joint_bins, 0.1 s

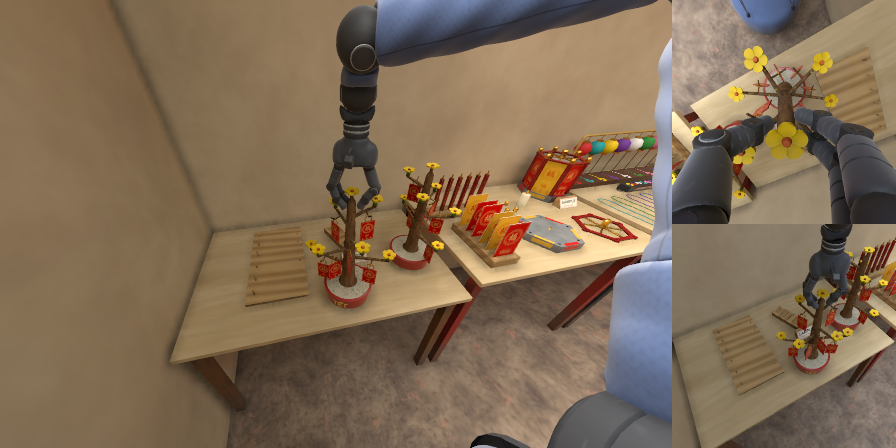R joints 137 36 -121 117 -72 32 107, 655 -180 398, 0 0 -100, 51 86 0, 25, tips 0 -25 177, 15 23 178, -15 23 178. Torso joints 556. Base. Head -12 37. Camera 140 -23 725, 78 -16 -60, -21 -98 0

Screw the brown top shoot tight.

130 127 125 129 131 128 93 43 128 127 128 128 128 128 128 128 128 128 128 128 128 128 128
